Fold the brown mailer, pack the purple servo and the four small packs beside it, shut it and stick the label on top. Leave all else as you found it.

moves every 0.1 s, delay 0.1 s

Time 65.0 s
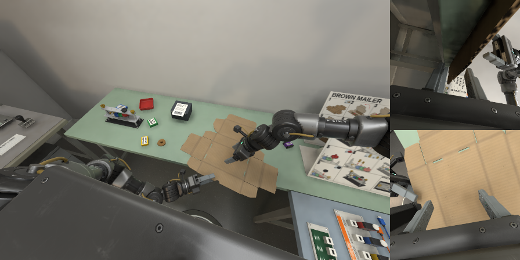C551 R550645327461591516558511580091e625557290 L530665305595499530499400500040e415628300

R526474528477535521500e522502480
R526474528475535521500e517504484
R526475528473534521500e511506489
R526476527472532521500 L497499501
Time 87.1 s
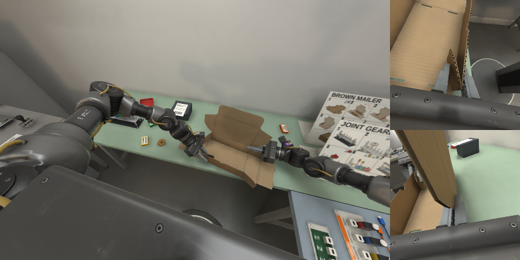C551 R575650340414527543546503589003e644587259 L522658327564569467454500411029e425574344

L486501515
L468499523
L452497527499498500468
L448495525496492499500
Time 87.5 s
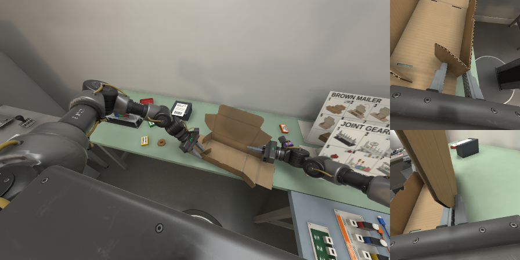C551 R575650340414527544546503589003e643587259 L515657332564569467454500411032e420572343

L453494518492484499500
L463492511487475498500
L471491506484469497500e450504471
L477494502483466497500e456507470
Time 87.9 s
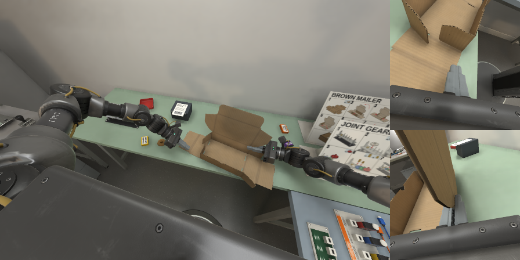C551 R575650340414527544546503589003e644587259 L495654340573564476479488403000e400571336

L482498500483465497500e462509470
L486503498483464497500e470513472
L490508497483464497500
L492511496483464498500
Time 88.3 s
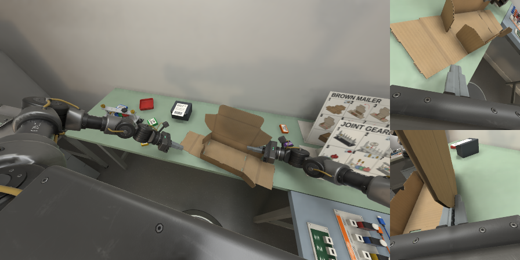C551 R575650340414527544546503589003e644587259 L488654340581558501526465410000e385574324

L493513497483464498500
L495516501485468498500
L498518505488473498500
L500513505493484499500
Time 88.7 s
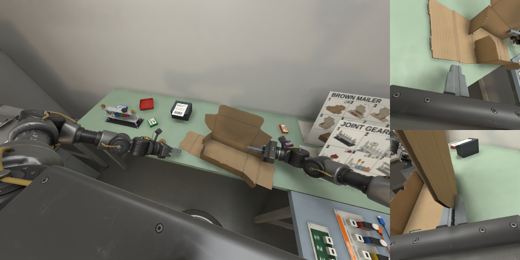C551 R575650340414527544546502589003e644587259 L485659339577559525561447441000e380581317

hold
hold
hold
R501503498501500504500
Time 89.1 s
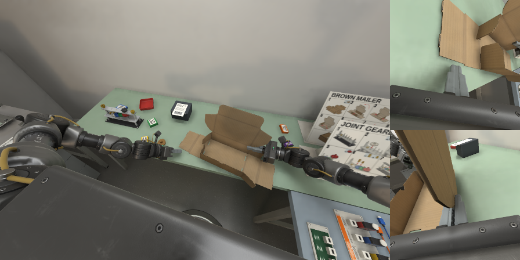C551 R575650340414527544546503589003e644587259 L485661340574560530566444449000e381585316

R503500497503500508500
R505497496504500510500
R505496496505500510500 L501500501
R504498497 L505500508
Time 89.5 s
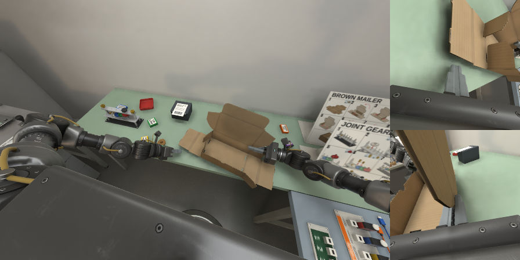C551 R577648339412518545546503589003e643590257 L485662340574560530566444449000e381585316

R502501498502500504500 L509500516
R501502499 L511500521e512498513
R501503500499500502500 L510500520499500500500
R500506502494500500500 L507498514495500500500
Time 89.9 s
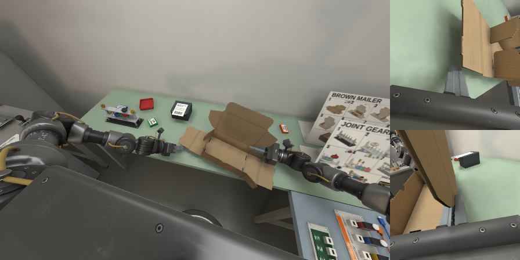C551 R577647339412514545546503589003e643593255 L488661346575559530565444449000e384584319

R499509504490500497500 L503494509491500500500
R497511505487499496500 L505486507488500500500
R497511504487498496500 L508480507487501501500
R498509502491498497500 L514476509487502501500
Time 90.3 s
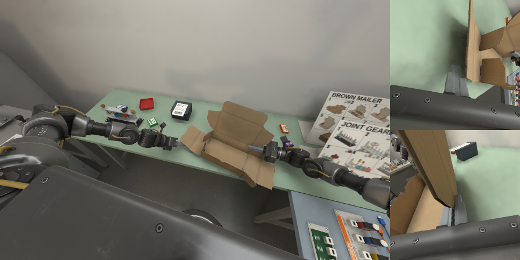C551 R576650341413523543547513588003e643590258 L490658350575563522565438457000e386581323

L518476511489503501500
L522476512491502501500
L525476514494501502525
L525482516
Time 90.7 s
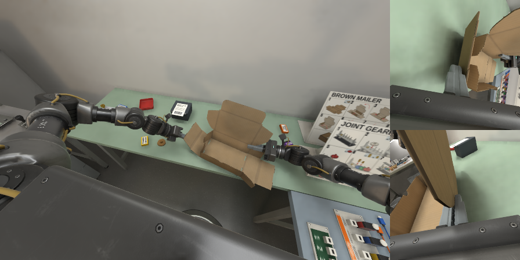C551 R576650342413525542546516587003e642589260 L496649354574566512565433464000e392574329

R499507498498499499500 L524487516499500501540
L524492513499500500540e522494514
R498507498499499499500 L527493509500500500538
R497506497502499497500 L531494504500500500500
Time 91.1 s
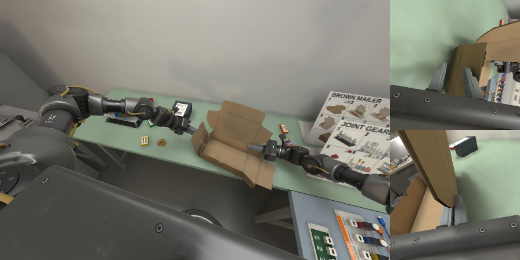C551 R576650342413526541546517587003e642589260 L507643360574567509566433466041e400571336

R497506495506499495500 L533496499
R496506494508499494500 L531498494
R496506494507499495500 L527501490501500501500
R497506496504499496500 L524506488501500502500
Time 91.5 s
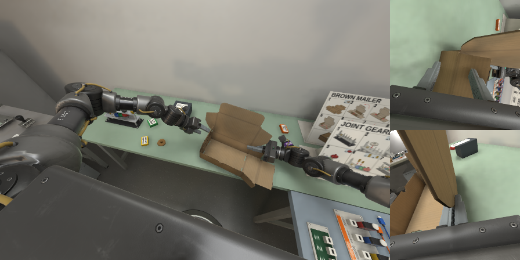C551 R575650341414526544547505588003e643588259 L520642358573567509566433465057e410572340

L522512489501500503505
L518519492502499502500
L512523494
L505523497504499503494
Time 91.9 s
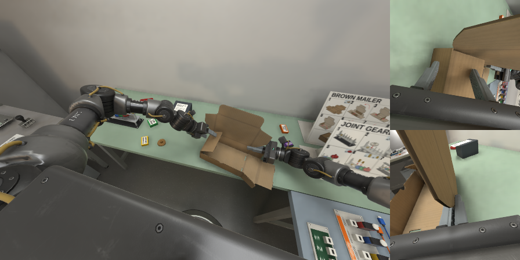C551 R575650340414527544547502588003e644588258 L528647354571569511568436464062e419575342

L501519499506498507480
R499506499 L499516501509498511500
L499513500510498514490e524494507
L499514500513498519490e537489510
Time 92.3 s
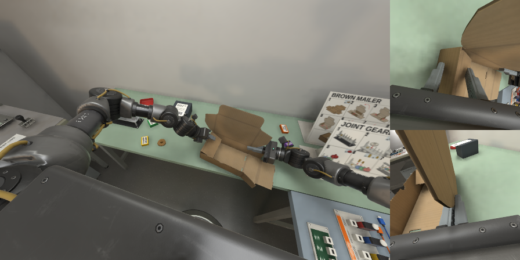C551 R576650340415527545547502588003e644587259 L528653355563574521575447460038e424578343

L499515500516498523490e553487510
L500517500519499528500
L500516501519500529490
L500510504514500520490
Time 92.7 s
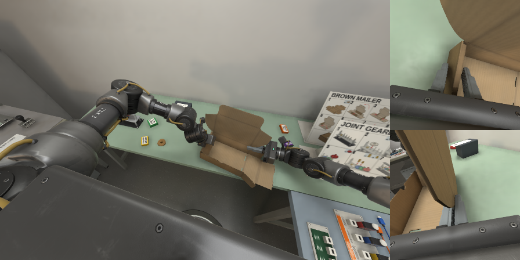C551 R575650340415527544547502588003e644587259 L527658354536584541588485454025e443573346

L500508506506500509490
L499507507501500502490
L498507508500500502490
L498507508500499503490
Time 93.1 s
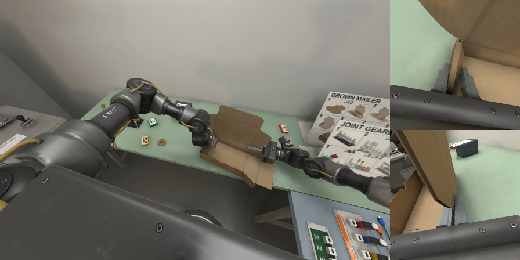C551 R576650340415527545547501588003e644588259 L527658355528583548588498453023e457572346

L498505507500499503490
L497504507501499502490
L497503506501499502490
L497503505501499502491
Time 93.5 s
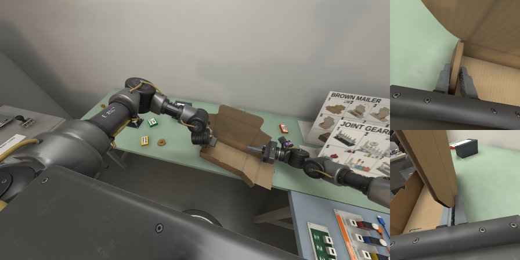C551 R575650340415527545547502588003e644587259 L527658356528583548588498453018e455572346

L498504504500499503492
L499504504500499503492
L500504503500499502494
L501503503500499501495
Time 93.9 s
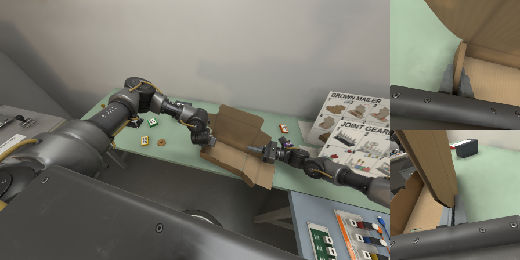C551 R576650340415527545547502588003e644588259 L526658356527584548588499453009e455572346

L501503503500499501495
L501504503500499501497
L501508504
L502513505500499501500
L503519507500500501500
